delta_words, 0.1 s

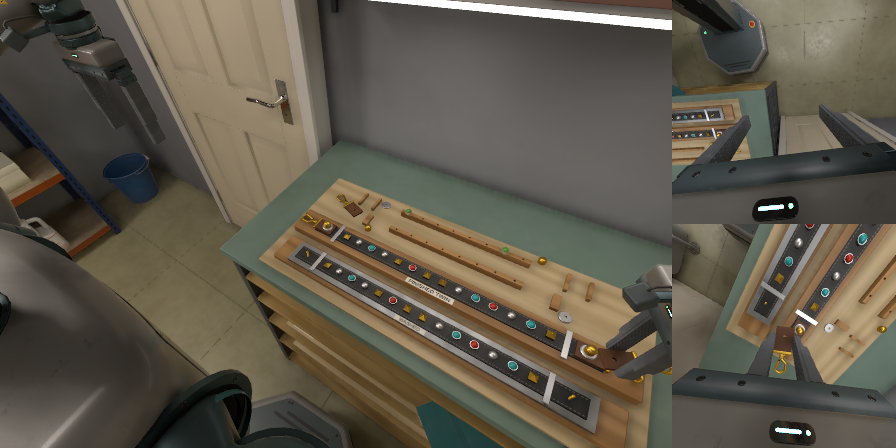R 404 553 181, 1 100 0, 20 0 98, 32. L -441 332 592, 0 100 0, -86 0 51, 128. Base. Camera 666, -6 74 67, 100 8 0

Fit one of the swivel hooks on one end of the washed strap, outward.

R left 39 down 1 near 34 cw 12 tipleft 1 close 32 L right 0 tipaway 0 B500500500
